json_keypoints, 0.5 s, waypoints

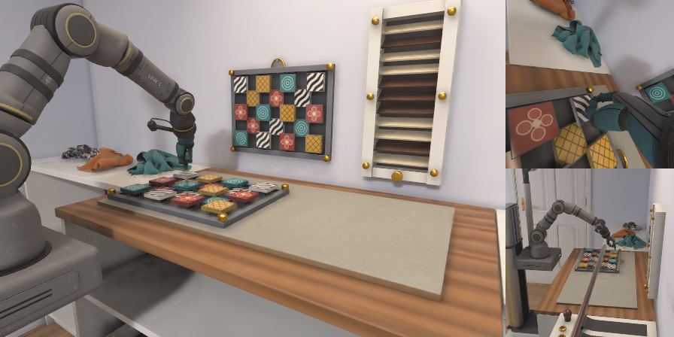R 569 82 63, -11 -6 -99, 86 50 -13, 0, tips 28 66 79, 24 93 102, 5 34 54. Base. Camera -126 -616 270, 82 54 -21, 55 -84 -1
{"arm": {"points": [582.5, 89.5, 182.4, 560.4, 77.4, 64.7, 577.5, 87.4, 62.1], "thumb": [27.6, 66.0, 79.0], "index": [24.1, 92.6, 102.1], "middle": [4.6, 33.7, 54.1]}, "base": [0.0, 0.0, 0.000]}

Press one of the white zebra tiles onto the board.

{"arm": {"points": [572.1, 83.3, 159.4, 552.2, 72.0, 41.2, 569.4, 81.9, 39.0], "thumb": [27.7, 66.2, 79.4], "index": [24.2, 92.5, 102.1], "middle": [4.6, 33.3, 54.4]}, "base": [0.0, -0.1, 0.000]}
